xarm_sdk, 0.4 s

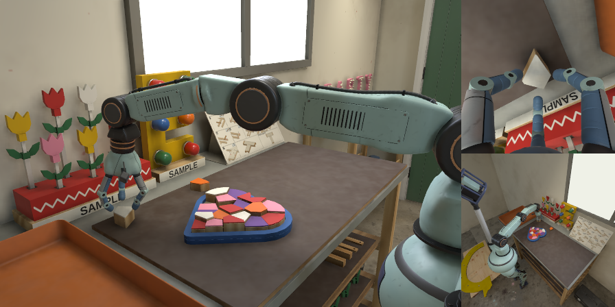R 708 216 69, 13 4 -99, 88 46 13, 54, tips 0 -35 147, 30 17 146, -31 17 146. Base. Camera -70 700 481, 61 -73 -31, -77 -64 -2
arm.set_servo_cartesian([708.2, 216.2, 69.1, 172.3, 1.6, 117.5])
arm.set_gripper_position(323)
arm.move_thumb(0.0, -35.2, 146.7)
arm.move_index(30.0, 17.5, 146.5)
arm.move_middle(-30.5, 17.4, 146.4)
base.move(0.0, 0.0, 0.0)

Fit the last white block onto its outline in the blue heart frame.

arm.set_servo_cartesian([709.9, 216.5, 51.0, 172.3, 1.6, 117.5])
arm.set_gripper_position(326)
arm.move_thumb(0.0, -35.3, 146.7)
arm.move_index(29.9, 17.9, 146.4)
arm.move_middle(-30.9, 18.0, 146.3)
